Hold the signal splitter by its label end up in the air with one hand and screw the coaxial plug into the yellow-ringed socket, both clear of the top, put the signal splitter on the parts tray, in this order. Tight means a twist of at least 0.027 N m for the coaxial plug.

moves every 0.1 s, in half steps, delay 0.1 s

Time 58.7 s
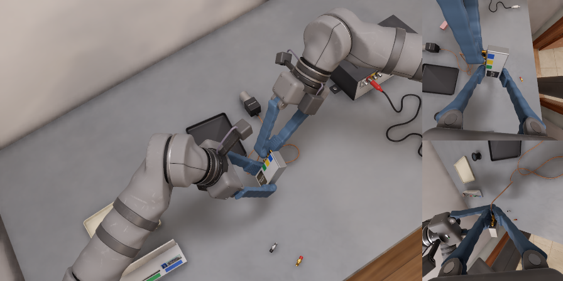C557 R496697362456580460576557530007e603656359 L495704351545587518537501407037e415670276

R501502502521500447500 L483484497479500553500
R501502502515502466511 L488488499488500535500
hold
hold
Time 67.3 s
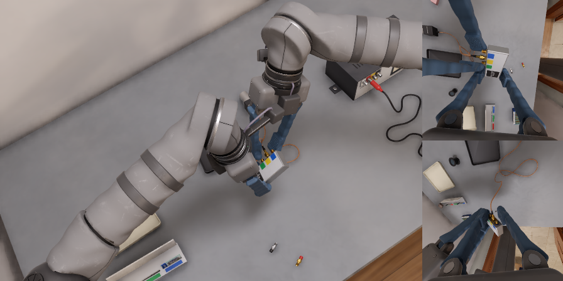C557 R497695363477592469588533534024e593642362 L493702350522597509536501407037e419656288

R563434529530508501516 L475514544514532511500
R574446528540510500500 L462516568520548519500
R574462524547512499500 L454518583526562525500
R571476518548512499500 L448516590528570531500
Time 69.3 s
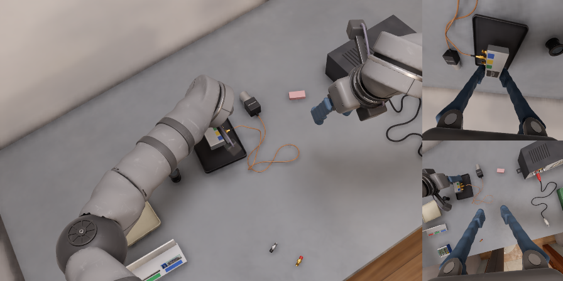C557 R529679372477591535594510534040e626629356 L464724401486590542407503463037e434650302

hold
hold
hold
L502522499
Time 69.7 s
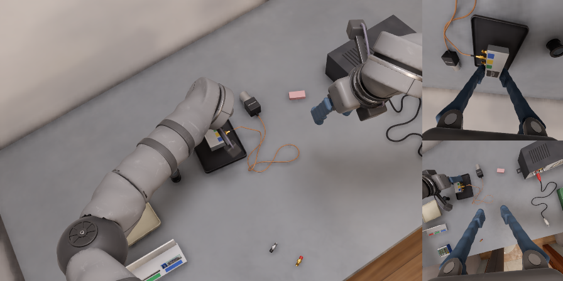C557 R529679372477591535594510534040e626629356 L464725401486590542407503463037e434650302

L503544496
L503556496
L501550497503500501500
L500534500
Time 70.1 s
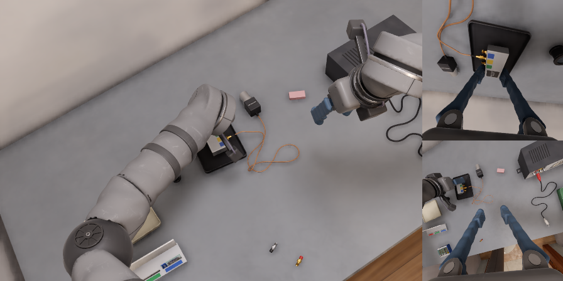C557 R529679372477591535594510534040e626629356 L464732400486590542407503463037e435654301

L502524499
hold
hold
hold
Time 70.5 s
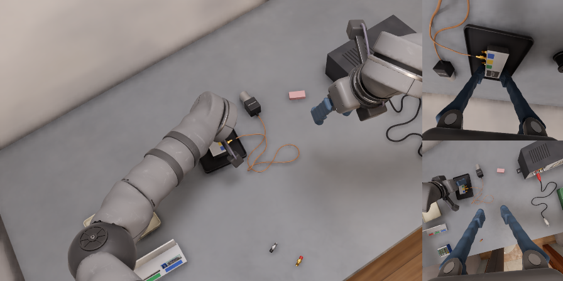C557 R529679372477591535594510534040e626629356 L464734400486589543407503463037e435656301

L500504500
L500504500500500500513
hold
hold
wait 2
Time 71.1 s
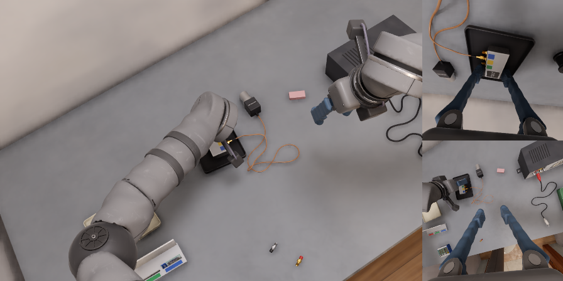C557 R529679372477591535594510534040e626629356 L465735400486589543407503463050e436656301

hold
L499494498
L500478496
L503452487
L505420478
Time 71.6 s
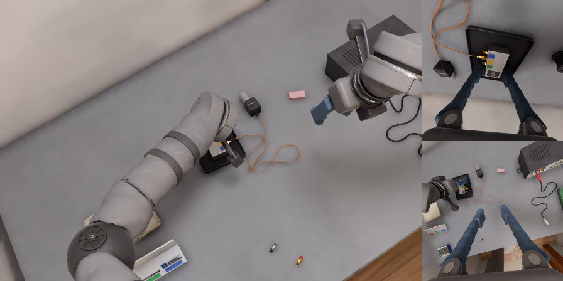C557 R529679372477591535594510534040e626629356 L465732400486589543407503463050e434654301

L506400462502502495510
L506392448504506489500
L506400444506508486500
L506418448506508486500
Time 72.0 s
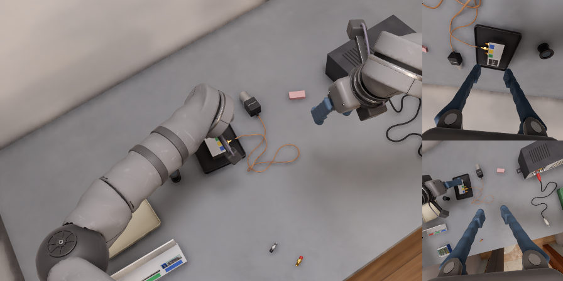C557 R529679372477591535594511534040e626629356 L465716393490589545407507465060e425646296

L505442464
L504468480
L503486492501502497500
L501494497
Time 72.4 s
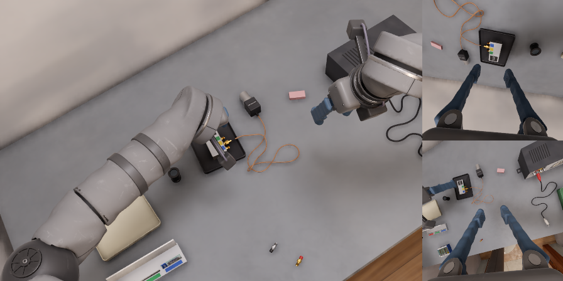C557 R529679372477591535594511534040e626629356 L466709388495588547406512467060e419643291

hold
hold
hold
hold
